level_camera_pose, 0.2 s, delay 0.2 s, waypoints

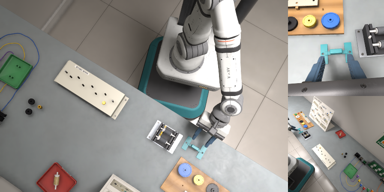R 224 1106 59, -33 79 -51, -85 -1 53, 46. Camera 1169, 0 98 21, 100 0 0
R556777265467579449415499553046

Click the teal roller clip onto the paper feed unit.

R556777265468579448415500553046
